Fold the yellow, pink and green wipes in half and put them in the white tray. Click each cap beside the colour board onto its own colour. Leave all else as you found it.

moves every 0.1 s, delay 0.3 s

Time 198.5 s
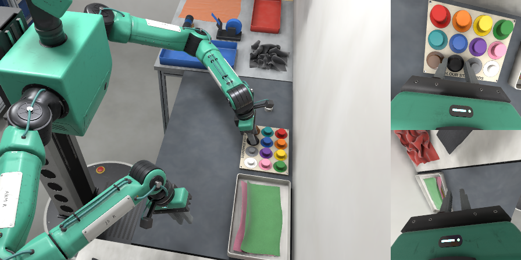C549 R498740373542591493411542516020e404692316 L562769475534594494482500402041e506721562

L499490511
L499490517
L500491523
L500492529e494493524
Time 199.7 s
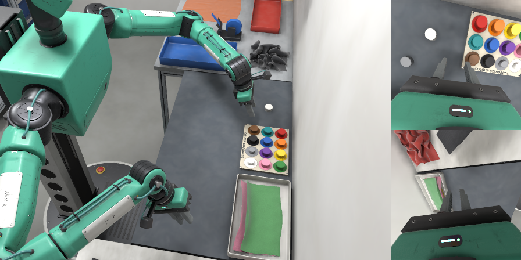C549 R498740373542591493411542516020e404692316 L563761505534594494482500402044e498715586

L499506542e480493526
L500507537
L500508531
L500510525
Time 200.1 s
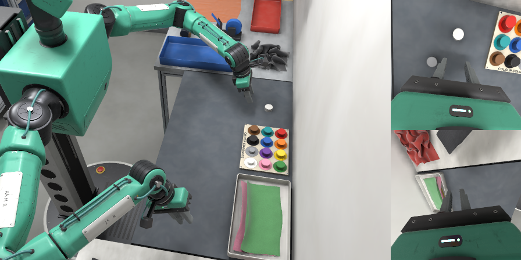C549 R498740373542591493411542516020e404692316 L563762527534594494482500402044e487712603

L499510519
L499509513
L499508508
L499508504
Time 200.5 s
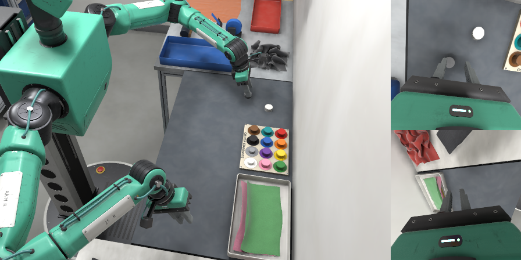C549 R498740373542591493411542516020e404692316 L563766538534594494482501402044e482711609

L500508502
L500510501499500500500
L499509500
L498507500
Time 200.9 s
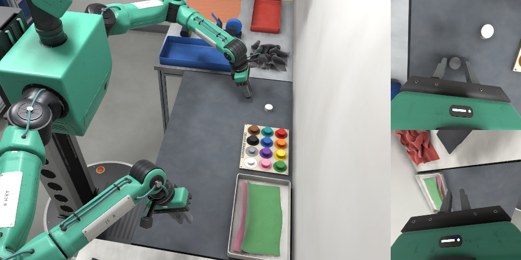C549 R498740373542591493411542516020e405692316 L563770540534594494482501402044e480711610

L499504500
L499502500
hold
L499500500500500500493
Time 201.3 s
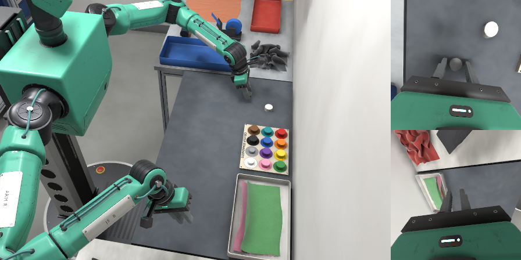C549 R498740373542591493411542516020e405692316 L563774540534594494482500402044e480713610

hold
L499499500500500500493
L499499500500500500493
L500499500500500500493
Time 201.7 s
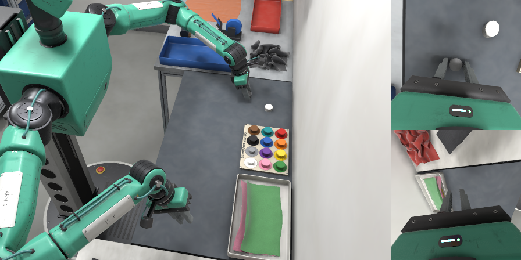C549 R498740373542591493411542516020e405692316 L563774540534594494482500402037e480713609

hold
hold
L499498500500500500493
L499498500500500500504
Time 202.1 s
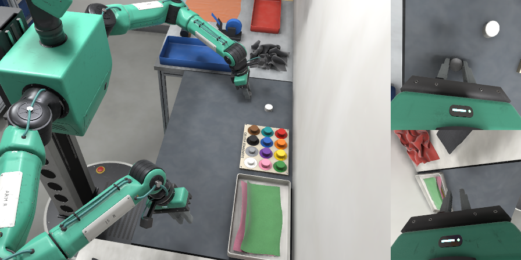C549 R498740373542591493411542516020e405692316 L563774540533594494482500402031e480713609

L499499500
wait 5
L499498500
L499496500
L499493501
L499491501
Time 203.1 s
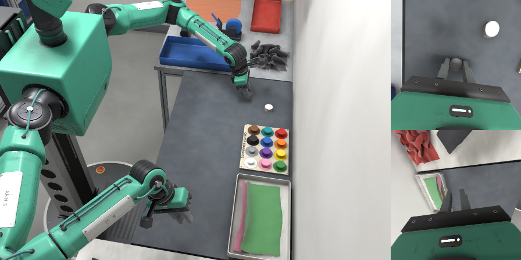C549 R498740373542591493411542516020e405692316 L563774540533594494482500402031e480713609

L499491500
L499491498
L499491496
L499490494
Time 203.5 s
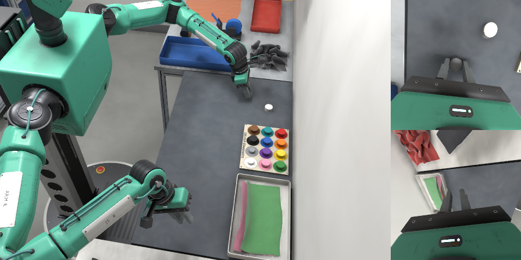C549 R498740373542591493411542516020e405692316 L563772540533594494482500402031e480712610

L499490490
L499489486
L498489480
L498489475e514500486
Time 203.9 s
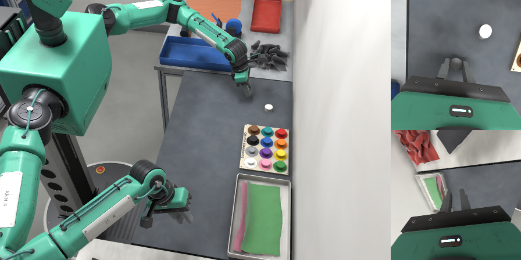C549 R498740373542591493411542516020e405692316 L563769539533594494482500402031e481712609

L498490469e518501481
L498490464e519504478
L497492459e521506473
L497493456e522506470
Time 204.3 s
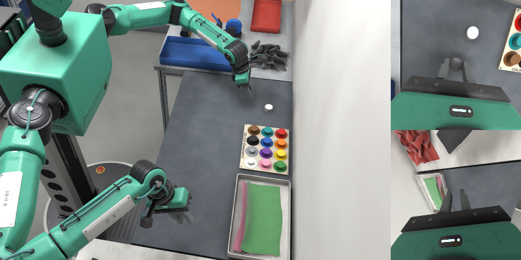C549 R498740373542591493411542516020e405692316 L563764531533594494482500402031e485712605

L497495452500500499500e523506466
L496496450
L497497450
L497499450
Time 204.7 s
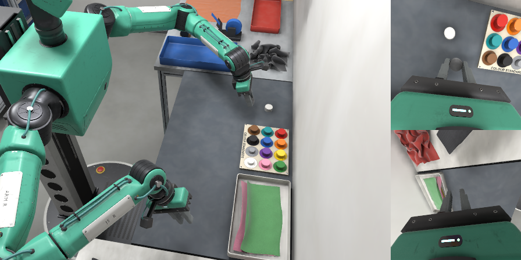C549 R498740373542591493411542516020e405692316 L562761514533594494482500402031e493714595

L497501451
L497502454
L497503458e513503462
L498504462e511501465
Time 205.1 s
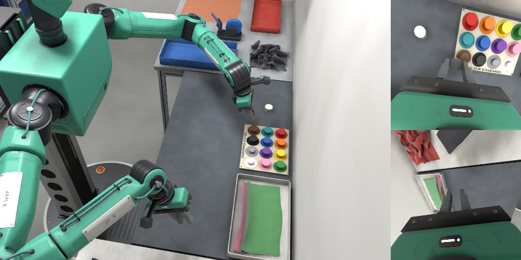C549 R498740373542591493411542516020e405692316 L561761492534594494482500402031e502717579

L498505468
L498506473
L498507479
L498507484
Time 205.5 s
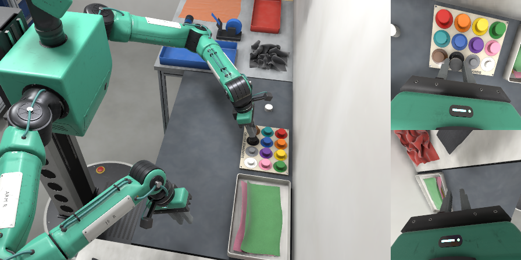C549 R498740373542591493411542516020e404692316 L560763472533594494482500402031e508719560

L498507488
L499506493
L499505496
L500504499
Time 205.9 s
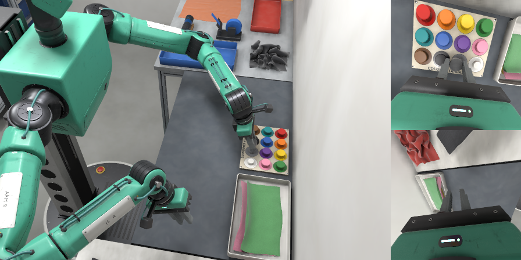C549 R498740373542591493411542516020e404692316 L559766464533594494482500402031e508720554

L500503500
L499501501
hold
hold
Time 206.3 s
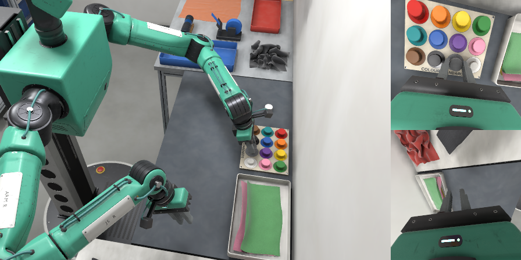C549 R498740373542591493411542516020e404692316 L559768461534594494482500402031e508721551

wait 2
L499500502
L499501502
L499502501
L500503501
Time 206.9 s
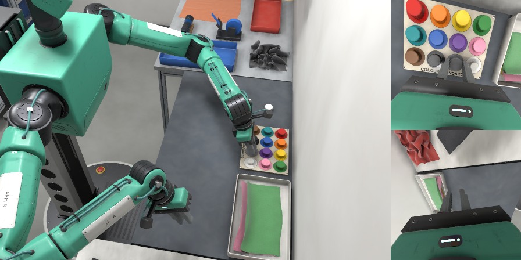C549 R498740373542591493411542516020e404692316 L559769461534594494482500402031e508722551

L499504501
L499504501
L499504501
L499504501
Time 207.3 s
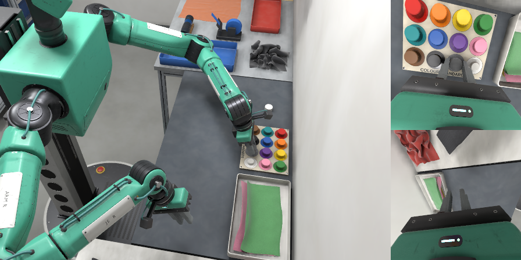C549 R498740373542591493411542516020e404692316 L559771462534594494482500402031e508723551

L499503501
L499504501
L499506501
hold
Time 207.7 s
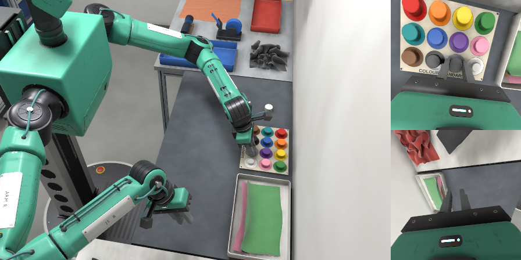C549 R498740373542591493411542516020e404692316 L559772462534594494482500402031e507723551

L499506501
hold
hold
hold
hold
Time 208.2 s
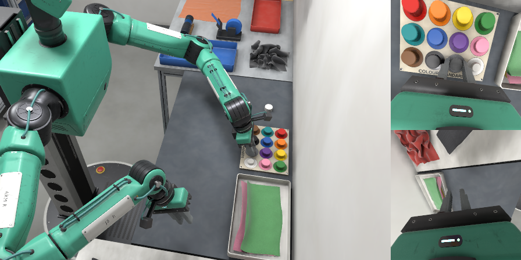C549 R498740373542591493411542516020e405692316 L559772462534594494482500402031e507724551

hold
L499503501
L499501501
L499499501
L499498501
L499497501
hold
L499496501
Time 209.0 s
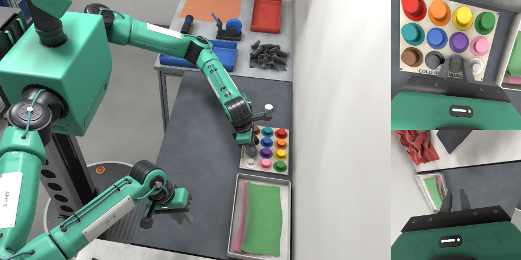C549 R499740373542591493411542516020e405692316 L559772462534594494482500402031e507723551

hold
hold
L499496501500500500510
hold
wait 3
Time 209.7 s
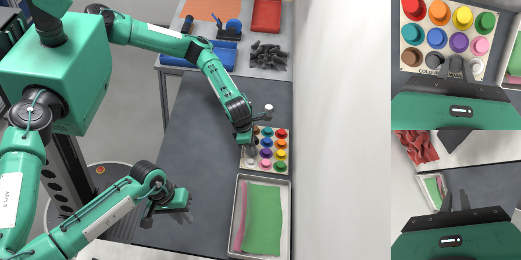C549 R498740373542591493411542516020e404692316 L560772462533594494482500402033e507723551

L499499501
L499496501
L499491501
L499490501
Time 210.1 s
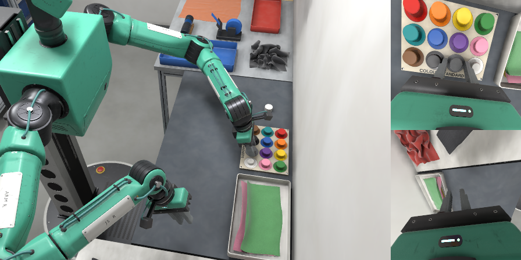C549 R498740373542591493411542516020e404692316 L560771462533594494482500402041e508723551

L499491502
L500491505e503492502
L502490508e502492505
L505489513
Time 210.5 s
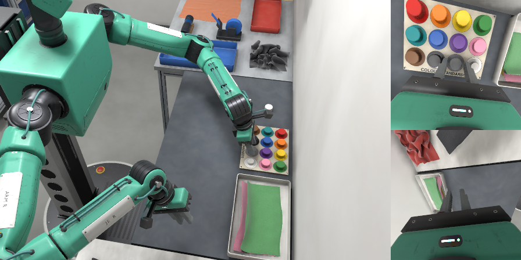C549 R498740373542591493411542516020e404692316 L559769462533594494482500402041e508722551

L506490518
L509490525
L511491531
L514492537
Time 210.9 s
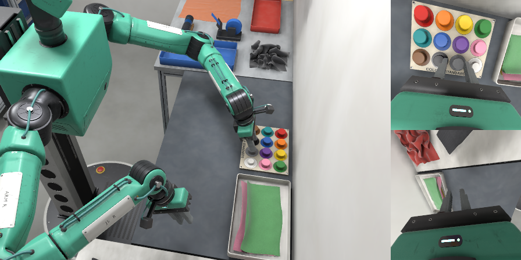C549 R498740373542591493411542516020e404692316 L561764465533594494482500402041e508719555

L515495542
L517497546500500500503e493493530
L518498548e492492530
L519500548
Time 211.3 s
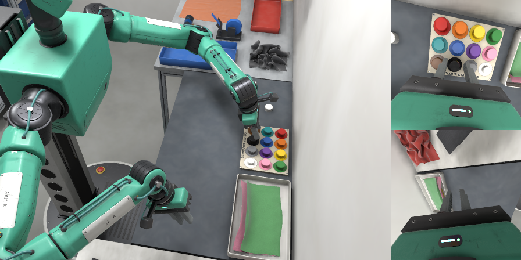C549 R498740373542591493411542516020e404692316 L566761476533594494482500402041e507717563

L518503547
L516505544
L515507540
L513508533
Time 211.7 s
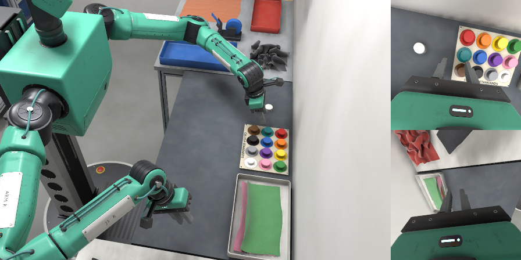C549 R498740373542591493411542516020e404692316 L573761496534594494482500402044e504715576

L510509527
L507510521
L504510514
L503509509e499501501
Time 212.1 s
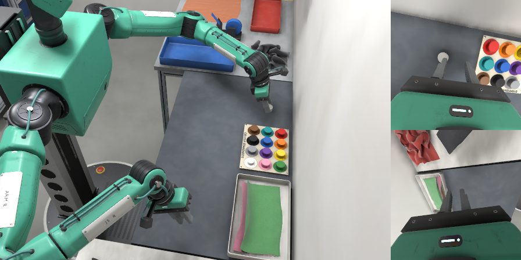C549 R498740373542591493411542516020e404692316 L580764512533594494482500402044e499715584

L502508505
L500508503
L499510501
L499509501
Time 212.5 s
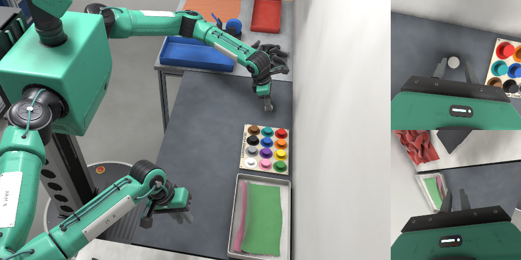C549 R498740373542591493411542516020e404692316 L583769519534594494482500402044e498716587

L499507500
L499505500
hold
hold
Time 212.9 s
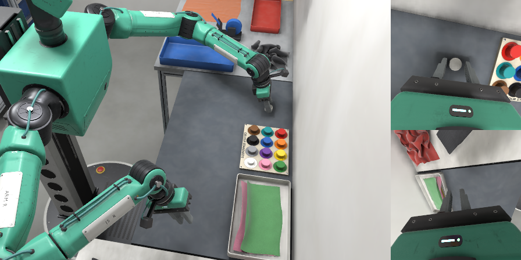C549 R498740373542591493411542516020e404692316 L583773520534594494482500402044e497717587

L499499500500500500493
hold
L499499501500500500493
hold
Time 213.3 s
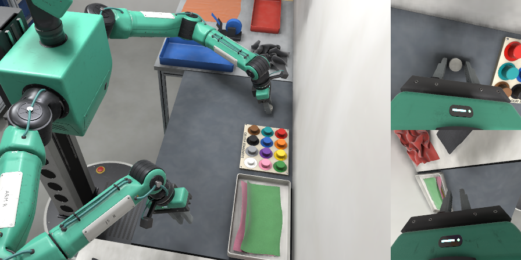C549 R498740373542591493411542516020e404692316 L583774520534594494482500402044e497718587

L499499500500500500493
hold
hold
L500499501500500500504
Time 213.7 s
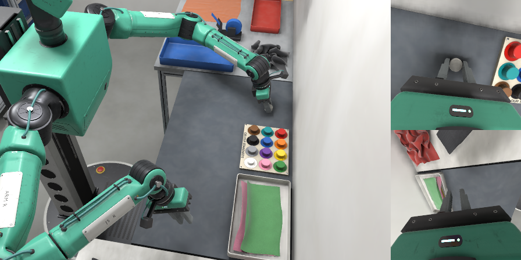C549 R498740373542591493411542516020e404692316 L583774520533594494482500402032e497718587

hold
hold
hold
hold
